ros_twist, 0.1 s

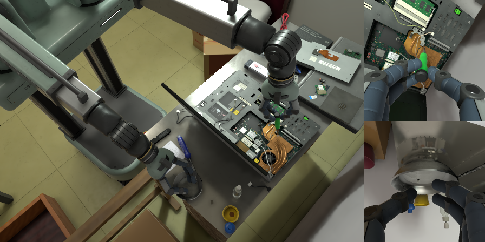R 681 -124 36, 70 10 -71, -15 99 -1, 20, tips 0 -19 146, 12 18 147, -12 18 147. L 793 173 140, 20 0 -98, 94 29 19, 7, tips 0 11 146, 12 -11 146, -12 -14 147. Camera 864 -259 828, -36 32 -87, 78 62 -10

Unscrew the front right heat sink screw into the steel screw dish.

right_twist: {linear: {x: 0.000, y: 0.000, z: 0.000}, angular: {x: 0.00, y: 0.00, z: 0.00}}
right_gripper: {position: 0.020}
right_thumb: {thumb_x: 0.000, thumb_y: 0.000, thumb_z: 0.000}
right_index: {index_x: 0.000, index_y: 0.000, index_z: 0.000}
right_middle: {middle_x: 0.000, middle_y: 0.000, middle_z: 0.000}
left_twist: {linear: {x: 0.000, y: 0.000, z: -0.006}, angular: {x: 0.00, y: 0.00, z: 0.00}}
left_gripper: {position: 0.000}
left_thumb: {thumb_x: 0.000, thumb_y: 0.000, thumb_z: 0.000}
left_index: {index_x: 0.000, index_y: 0.000, index_z: 0.000}
left_middle: {middle_x: 0.000, middle_y: 0.000, middle_z: 0.000}
